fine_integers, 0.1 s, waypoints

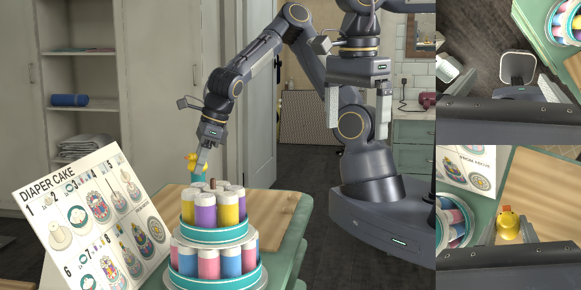R 458 -353 189, 31 -13 -94, -39 -92 0, 39. L 416 161 375, 0 0 -100, 0 -100 0, 110. Base. Camera 1102 884 576, -48 -85 -23, -87 50 -2
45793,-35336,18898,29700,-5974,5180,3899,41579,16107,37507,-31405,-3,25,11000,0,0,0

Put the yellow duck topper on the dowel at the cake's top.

48274,-28738,22276,29574,-6374,5168,31,41564,16134,37526,-31417,-2,13,11000,-32,-19,6
